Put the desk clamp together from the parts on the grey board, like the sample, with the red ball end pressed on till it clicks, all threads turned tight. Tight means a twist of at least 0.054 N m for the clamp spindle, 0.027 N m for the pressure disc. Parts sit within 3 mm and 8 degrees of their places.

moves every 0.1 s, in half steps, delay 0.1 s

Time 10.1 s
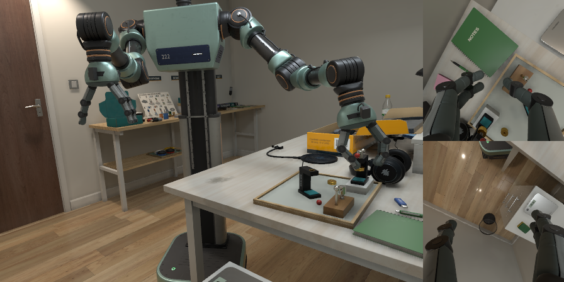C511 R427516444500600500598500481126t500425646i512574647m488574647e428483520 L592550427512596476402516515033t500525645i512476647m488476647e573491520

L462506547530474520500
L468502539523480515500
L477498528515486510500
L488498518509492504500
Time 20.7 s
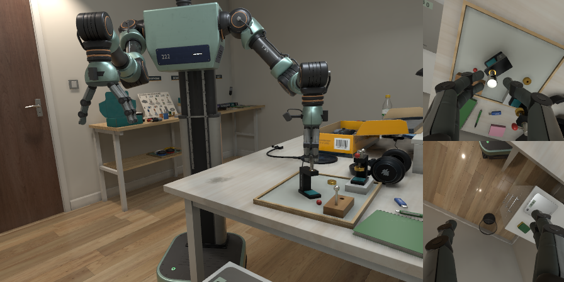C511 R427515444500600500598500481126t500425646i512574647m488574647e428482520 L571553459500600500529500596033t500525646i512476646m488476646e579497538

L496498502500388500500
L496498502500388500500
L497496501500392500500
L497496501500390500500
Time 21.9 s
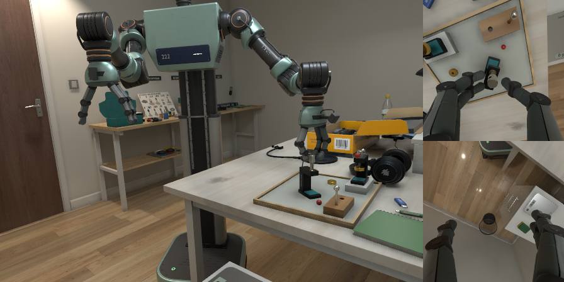C511 R427516444500600500598500481126t500425646i512574647m488574647e428482520 L570553458499600500417500445026t500521645i512478646m488478646e578498537

L502496501500418500500t500496499i500503500m500503500
L501498503500462500500t500499500i500502500m500502500
Lt500495498i500504499m500503499
Lt500501500i500501500m500501500
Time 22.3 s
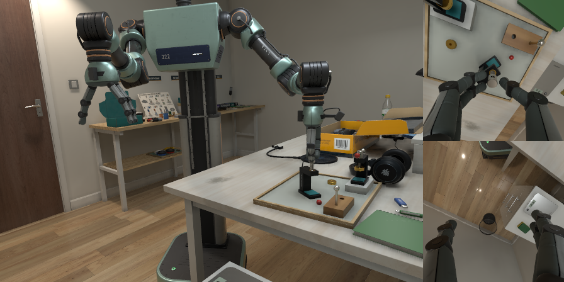C511 R427516444500600500598500481126t500425646i512574647m488574647e428482520 L570553457499600500460500408021t500518645i512480647m488481646e578497537

Lt500500501
L499496502498500499500t500497501i500504501m500503501
L499496502499500497500i500504500
L499496502t500495500i500505500m500504500
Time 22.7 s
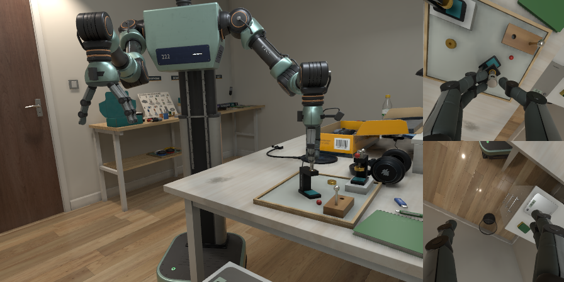C511 R427516444500600500598500481126t500425646i512574647m488574647e428482520 L570553457500600500461500408017t500517646i512483647m488483647e578497537

Lt500495500i500506500m500505500
Lt500500499i500505500m500505500
Lt500501500i500502500m500505500
L498500503500528500500t500495498i500503499m500502499
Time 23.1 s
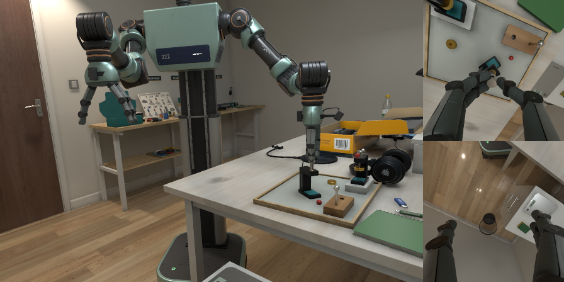C511 R427516444500600500598500481126t500425646i512574647m488574647e428482520 L570552457500600500460500408011t500514646i512487647m488486647e578498537

L498502503500574500500t500489496i500505497m500504497
L496504502500602500500t500488495i500506497m500504497
L498504503500610500500t500489496i500507497m500505498
L498504503500610500500t500489496i500508497m500507498
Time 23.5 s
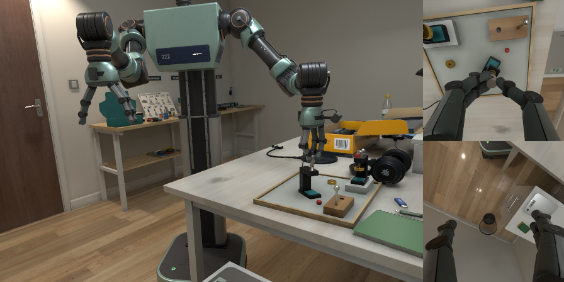C511 R427516444500600500598500481126t500425646i512574647m488574647e428482520 L570553457500600500418500443008t500512645i512487646m488487646e578498537

L499504504500612500500i500509496m500508497
L499504504500608500500t500488495i500510496m500509497
L499504504500608500500
L501504503500610500500
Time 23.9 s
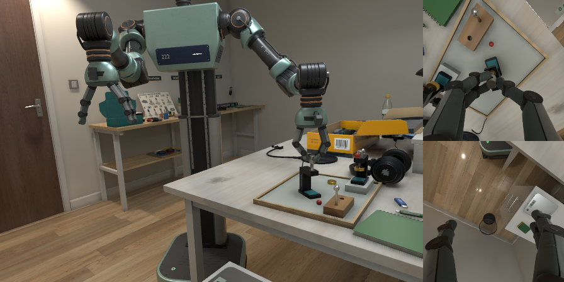C511 R427515445500600500598500481126t500425646i512574647m488574647e428482520 L570553458500600500402500522007t500512645i512488646m488488646e578498537

L502504504500608500500
L502504504500608500500
L501504503501610498500
L501504503501610498500
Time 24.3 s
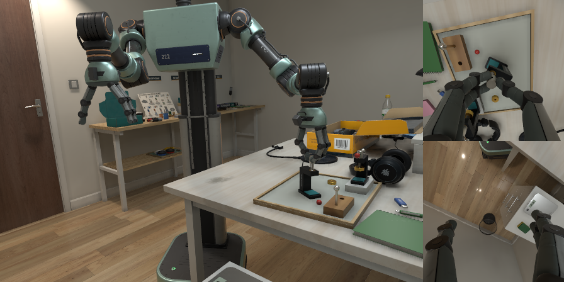C511 R427515445500600500598500481126t500425646i512574647m488574647e428482520 L570554458500600499449501586007t500512645i512488646m488488646e578498538

L501504503502610501500
L501504503502610501500
L502504501500610500500
L502504501500612500500
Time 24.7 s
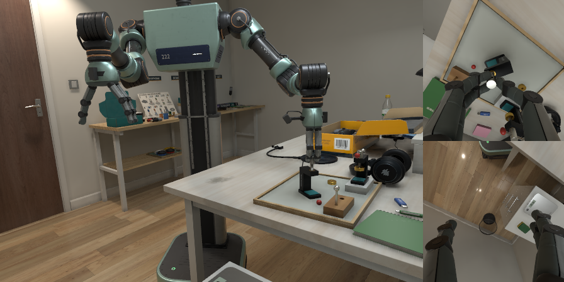C511 R427515445500600500598500481126t500425646i512574647m488574647e428482520 L570554459500600500528500596007t500512645i512488646m488488646e578498538

L500504500500610500500
L500504500501610498500
L500504500501612498500
L498504499500612500500
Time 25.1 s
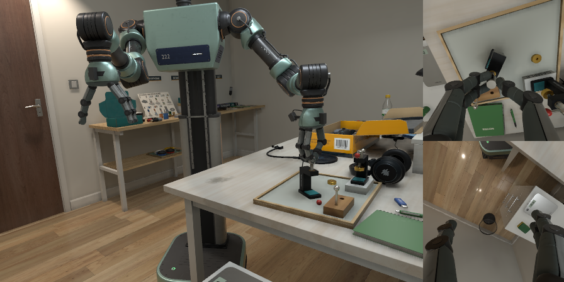C511 R427515445500600500598500481126t500425646i512574647m488574647e428482520 L571554458501600500590499544007t500512645i512488646m488488646e578498538

L498504499500610500500
L497504501500608500500
L497504501502612501500
L497504501503610499500
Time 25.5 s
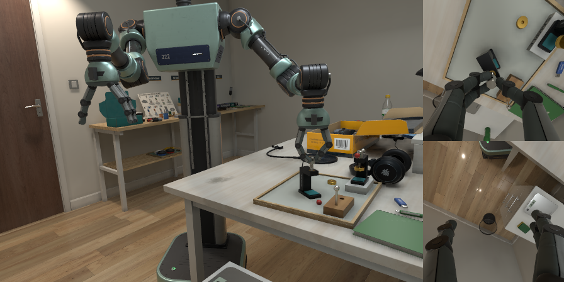C511 R427515445500600500598500481126t500425646i512574647m488574647e428482520 L571554458500600499593499464007t500512645i512488646m488488646e578498538

L496504502501610498500t500489495i500508497m500507497
L496504502500608500500t500495498i500504499m500504499
L496504502500612500500t500501500i500499500m500499500
L496502502500582500500t500502500i500498500m500498500
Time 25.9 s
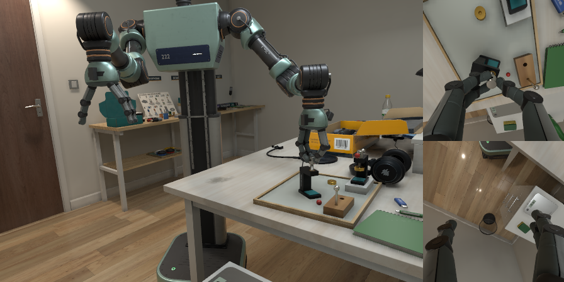C511 R427516445500600500598500481126t500425646i512574647m488574647e428482520 L571554457501600500537500407007t500512645i512488646m488488646e577498537

L498498503500536500500t500503500i500497500m500497500
L498496503500482500500t500503500i500497500m500496500
L499496504500428500500t500510500i500491500m500490501
L499496504500398500500t500510500i500491500m500489501
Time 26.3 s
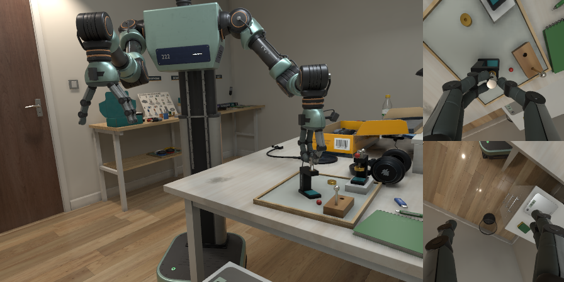C511 R427516444500600500598500481126t500425646i512574647m488574647e428482520 L571555457500600500526500404014t500516645i512485646m488485646e577498537

L499494504498392499500m500493501
L499494504498390499500
L499496504500390500500
L501496503499392502500
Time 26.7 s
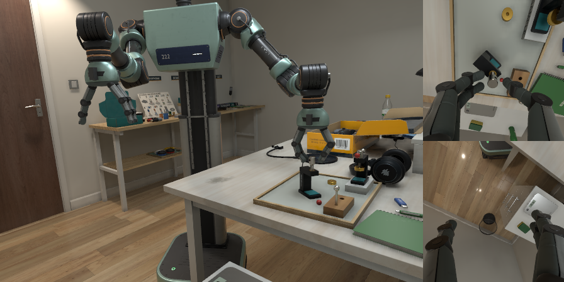C511 R427515445500600500598500481126t500425646i512574647m488574647e428482520 L571554458501600500588499452032t500525645i512477646m488476647e578498537

L498494503499388502500
L498494503500392500500
L499496504500390500500
L498496503500388500500
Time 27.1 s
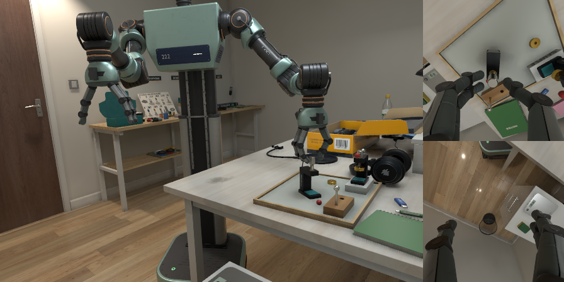C511 R427516444500600500598500481126t500425646i512574647m488574647e428482520 L571554458500600500595500532032t500525645i512476646m488476647e578498538

L497496505498390499500
L497496505498390499500
L498498503500390500500
L496498502500390500500
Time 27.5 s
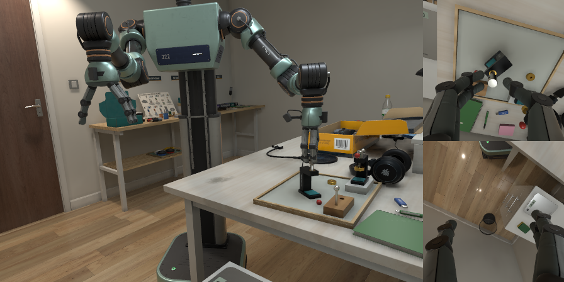C511 R427516444500600500598500481126t500425646i512574647m488574647e428482520 L571553458501600500541500591032t500525645i512476646m488476647e579498538

L496498502500392500500
L496496502499392502500
L497496501497388501500
L499498502498390499500
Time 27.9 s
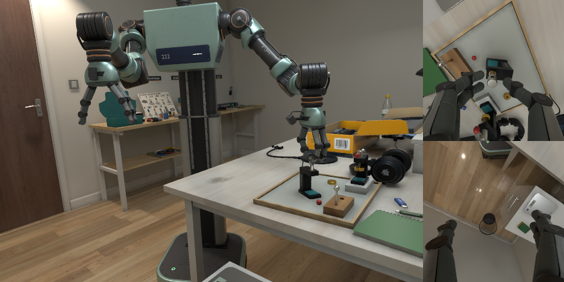C511 R427516444500600500598500481126t500425646i512574647m488574647e428482520 L570553458500600500461500592032t500525645i512476646m488476647e578498538

L497498501500392500500
L497498501500392500500
L497496501500390500500
L499496502500390500500
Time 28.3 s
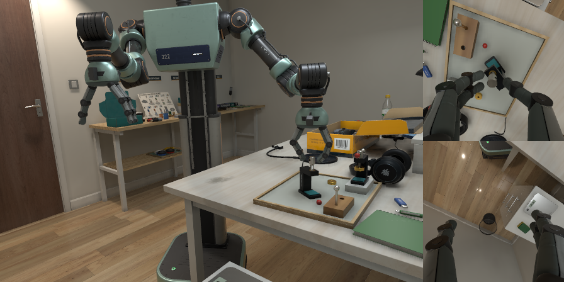C511 R427516444500600500598500481126t500425646i512574647m488574647e428482520 L570553458500600500403500524032t500525645i512476646m488476647e578498537

L499498502498392499500m500501500
L500498500498392499500t500496500i500504500m500505500
L500498500499390502500
L500496500499390502500t500496500
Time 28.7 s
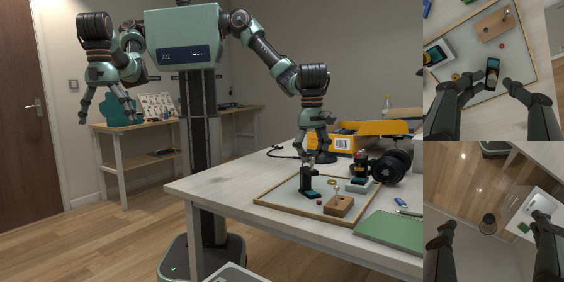C511 R427515444500600500598500481126t500425646i512574647m488574647e428482520 L570553457500600500410500456029t500524645i512478646m488478647e578498537

L501496503500388500500t500499500i500501500
L499496502498418499500t500495499i500504500m500505499
L499498502498462499500t500499500i500501500m500502500
Lt500494498i500505499m500505498
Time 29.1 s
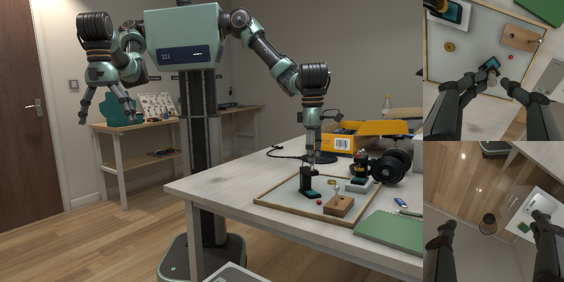C511 R427516444500600500598500481126t500425646i512574647m488574647e428482520 L570553457500600499457499410021t500520645i512481646m488482646e578498537

Lt500501501i500500501m500498501
Lm500500501
L498498503502500501500t500498501i500503501m500503501
Li500505500m500505500
Lt500495500i500506500m500506500
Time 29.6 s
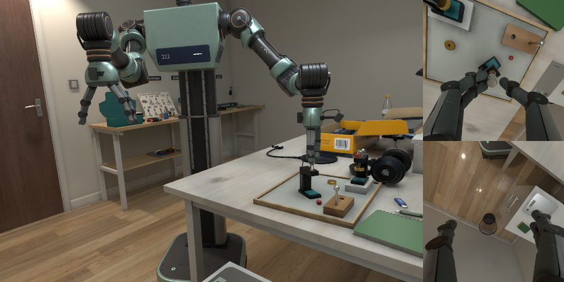C511 R427516444500600500598500481126t500425646i512574647m488574647e428482520 L570554457500600500459500409019t500519645i512482647m488483647e578498537

Lt500496501i500506500m500506500
L501498503t500496501i500506500m500501500
Lt500499499i500502499m500502499
L499502502500530500500t500494496i500505497m500505497
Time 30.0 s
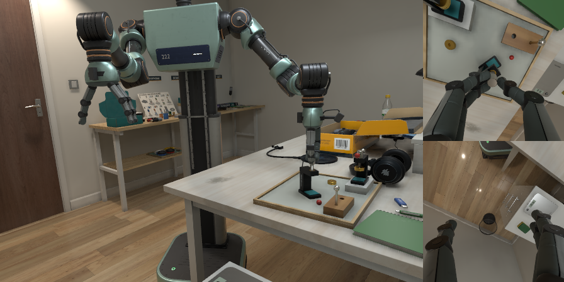C511 R427515445500600500598500481126t500425646i512574647m488574647e428482520 L570554457500600500459500409010t500515646i512487648m488488648e578498537

L498504503500574500500t500489494i500508496m500510496
L498504503500604500500t500491496i500506497m500507497
L498504503500612500500
L498504503500614500500t500491496i500507497m500508497
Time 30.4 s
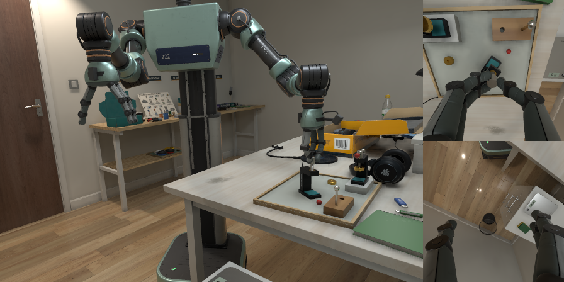C511 R427516445500600500598500481126t500425646i512574647m488574647e428482520 L570554458500600500423500437007t500513644i512489646m488489646e577498537

L498504503500612500500t500489496i500508497
L498504503500612500500m500509497
L499504504499612502500
L499504504499614502500
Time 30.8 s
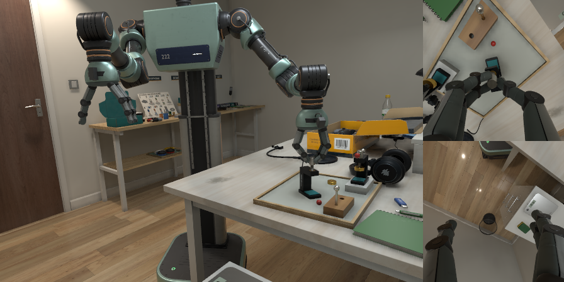C511 R427515445500600500598500481126t500425646i512574647m488574647e428482520 L570555458500600500401500515007t500513644i512489646m488490646e577499537

L499504504500612500500
L499504504500612500500
L498504503502614501500
L501504503502612501500
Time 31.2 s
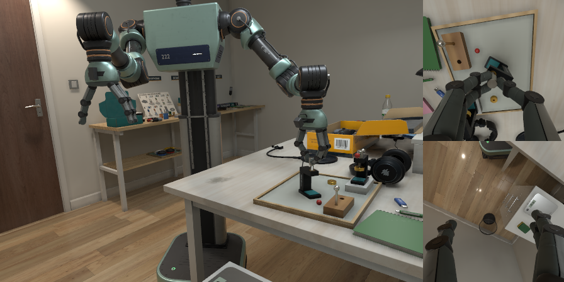C511 R427515445500600500598500481126t500425646i512574647m488574647e428482520 L570555458500600500446500584006t500513645i512489646m488490646e578498538

L501504503500610500500
L501504503499614502500
L499504502502612501500
L499506502502612501500
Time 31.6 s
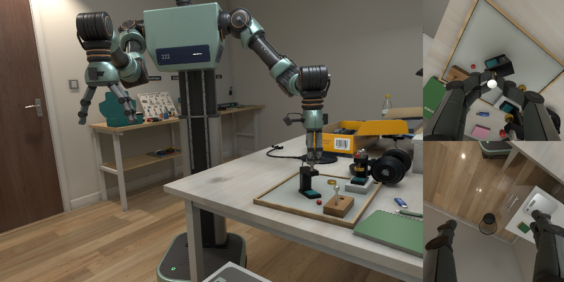C511 R427515445500600500598500481126t500425646i512574647m488574647e428482520 L571555458500600500527500596006t500513645i512489646m488490646e578498538

L499506502500612500500
L499504502500612500500
L499504502502614501500
L499506502502614501500
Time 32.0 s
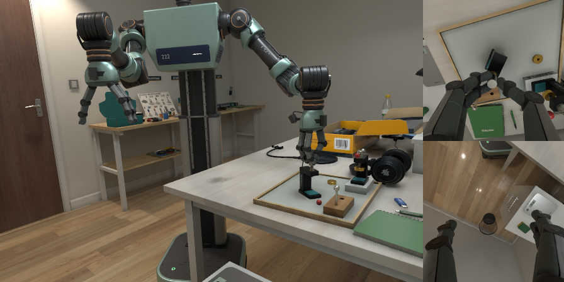C511 R427515445500600500598500481126t500425646i512574647m488574647e428482520 L571555458500600500589500545006t500513645i512489646m488490646e578498537

L499506502500612500500
L499506502500612500500
L499506502500614500500
L499506502500612500500
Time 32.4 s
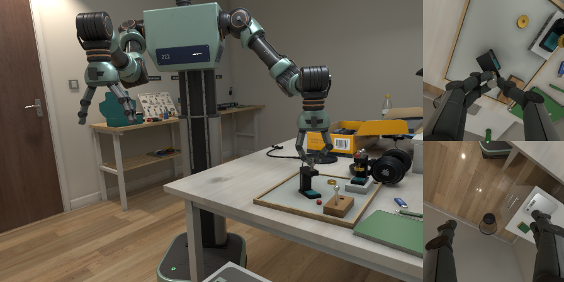C511 R427515445500600500598500481126t500425646i512574647m488574647e428482520 L571556458500600500593500463006t500513645i512489646m488490646e577498537

L498506503500612500500t500494498i500504499m500505499
L498506503500612500500t500499500i500501500m500501500
L498504503502594501500t500501500i500499500m500499500
L499502502500550500500t500503500i500497500m500497500
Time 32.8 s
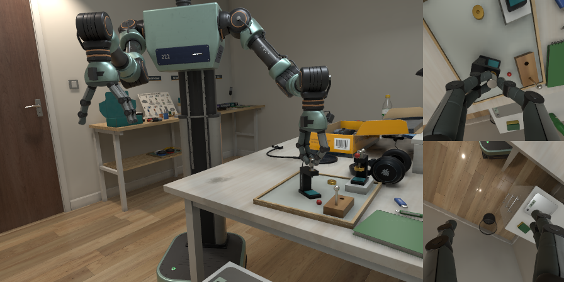C511 R427516445500600500598500481126t500425646i512574647m488574647e428482520 L571556457500600500534500406007t500513645i512489646m488489646e577498537

L499500502500500500500t500504500i500496500m500496500
L501498503500444500500t500508500i500491500m500491500
L501496503500406500500t500509500i500487500m500487500
L499494504501390498500i500490500
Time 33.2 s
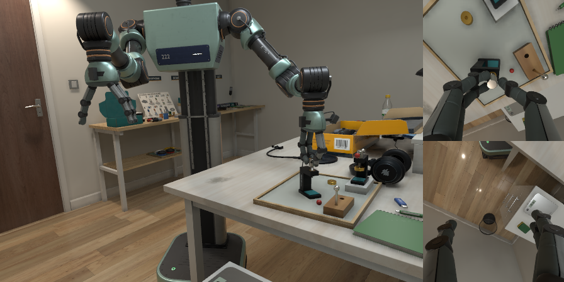C511 R427516444500600500598500481126t500425646i512574647m488574647e428482520 L571556457500600500530501405016t500518645i512485646m488485646e577499537

L498494506501392498500m500494500
L499496504498392499500i500499501
L499496504498392499500
L499496504500390500500
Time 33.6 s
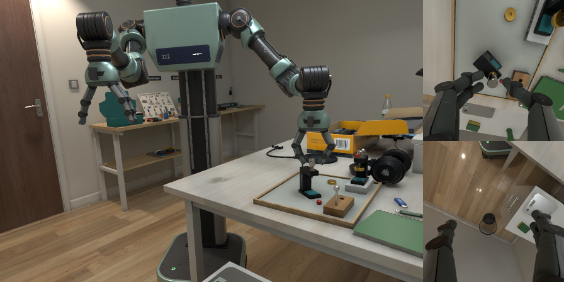C511 R427515444500600500598500481126t500425646i512574647m488574647e428482520 L571556458500600501590500457032t500524645i512476646m488475646e577498537

L498496503500392500500
L498496503500390500500
L497496505500388500500
L498496503500390500500
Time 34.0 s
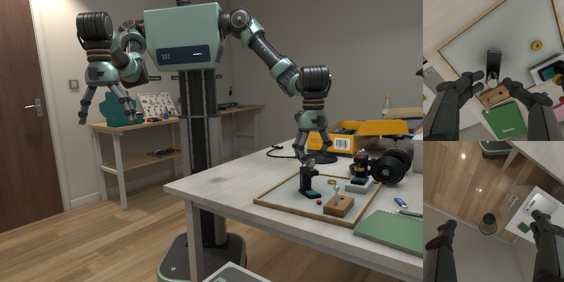C511 R427516444500600500598500481126t500425646i512574647m488574647e428482520 L571555458500600500593500537032t500525645i512476647m488475646e578498537

L498496503501388498500
L498496503501392498500
L496496502498390499500
L496496502498390499500
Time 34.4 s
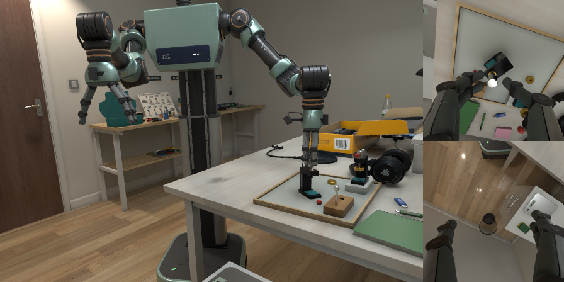C511 R427516444500600500598500481126t500425646i512574647m488574647e428482520 L571555458500600501537499593032t500525645i512476647m488475646e578498537

L498498503500392500500
L496498502500392500500
L497496501500388500500
L497496501500388500500
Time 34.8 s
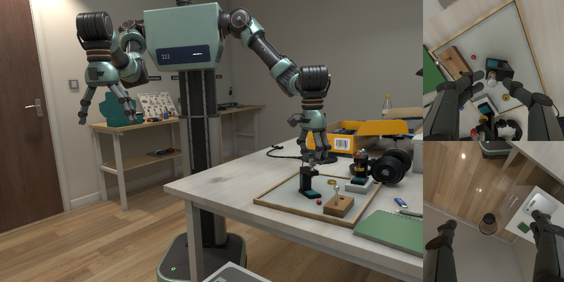C511 R427515444500600500598500481126t500425646i512574647m488574647e428482520 L570555458500600501458499591032t500525645i512476647m488475646e578498538

L497498501500390500500
L497498501498392499500
L499498502499390497500
L499498502501390498500
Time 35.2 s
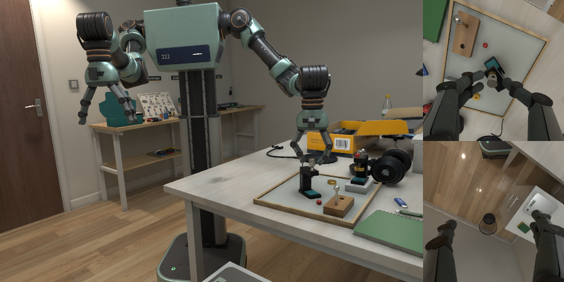C511 R427516444500600500598500481126t500425646i512574647m488574647e428482520 L570555458500600500405500530032t500525645i512476647m488475646e577498537

L498496499500392500500t500496501i500505500m500504501
L500496500500390500500
L501498503500390500500m500504500
L501498503500390500500t500498499
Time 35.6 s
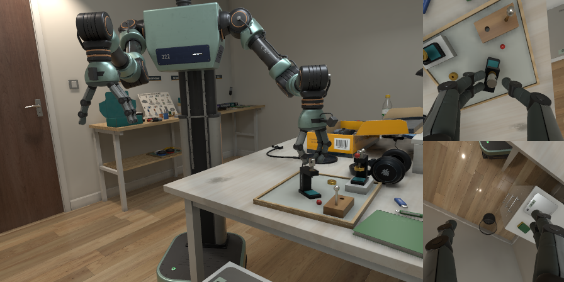C511 R427516444500600500598500481126t500425646i512574647m488574647e428482520 L570555457500600501413500451027t500522646i512479647m488478647e577498537

L501498503498408499500t500494498i500505499m500505499
L499498502498450499500t500499500i500501500m500502500
hold
hold
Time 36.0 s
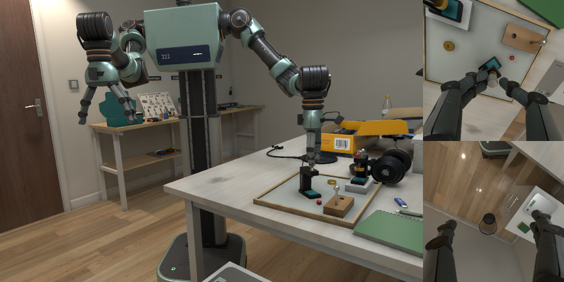C511 R427516444500600500598500481126t500425646i512574647m488574647e428482520 L570555457500600500458500409019t500518645i512483646m488482646e577498537

L499496502
Li500499500
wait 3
Lt500495500i500505500m500505500
L499498502
Lt500494500i500505500m500505500
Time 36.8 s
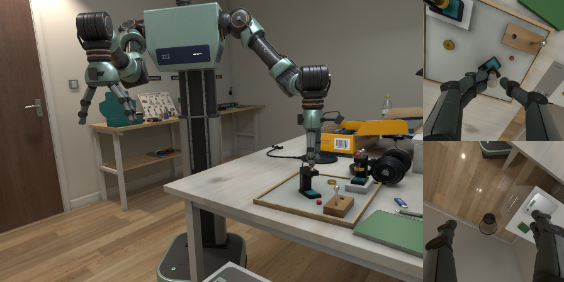C511 R427516444500600500598500481126t500425646i512574647m488574647e428482520 L570555457500600500459500409020t500519646i512482647m488482647e577498537

Lt500494500i500505500m500505500
Lt500495500i500505500m500505500
L499498502500508500500t500500499i500505500m500500499
L498502503500546500500t500496498i500503499m500503499
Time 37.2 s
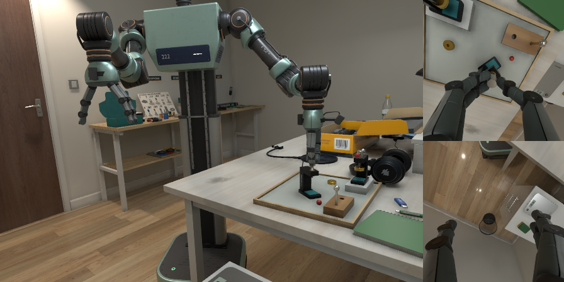C511 R427516444500600500598500481126t500425646i512574647m488574647e428482520 L570555457500600500459500409010t500513646i512487647m488486647e577498537

L498504503500588500500t500491496i500505497m500507497
L498504503500608500500t500486494i500508496m500511496
L498504503500614500500t500486494i500508496
L499504504500614500500
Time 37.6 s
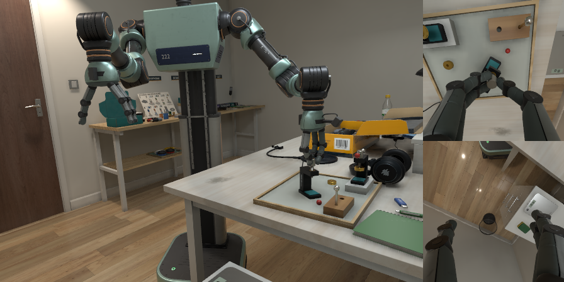C511 R427516445500600500598500481126t500425646i512574647m488574647e428482520 L570556457500600500418500443007t500512645i512489646m488487646e577499537

L499504504500612500500
L499504504500610500500
L499504504500610500500
L502504504500612500500
